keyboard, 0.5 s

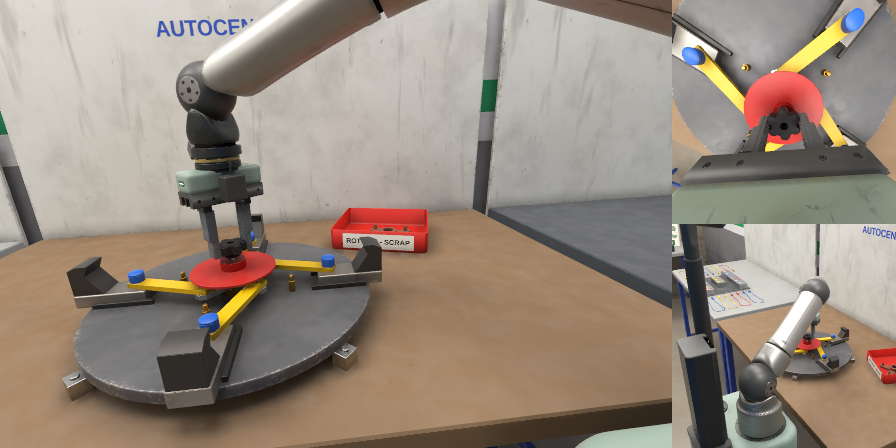R -172 177 479, 0 100 0, 71 0 71, 42. Camera 287, -1 30 95, 100 5 0

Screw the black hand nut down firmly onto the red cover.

> f1 e30 x10
